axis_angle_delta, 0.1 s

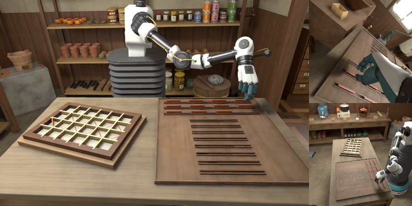R 526 -615 72, 0 0 -100, -1 -100 0, 13, tips 15 32 125, 21 60 125, 4 60 125, -9 38 59, -21 38 55. Base. Camera 147 -1467 531, -4 87 -50, 100 3 -3

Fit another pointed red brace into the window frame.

position: 0.2 0.3 -2.2; rotation: 0.12 0.12 0.99 0.5; gripper: 1.3; thumb: 0.0 0.0 0.0; index: 0.0 0.1 0.0; middle: 0.0 0.0 0.0; ring: 0.0 0.0 0.0; little: 0.1 0.0 0.0
base: 0.0 0.0 0.0
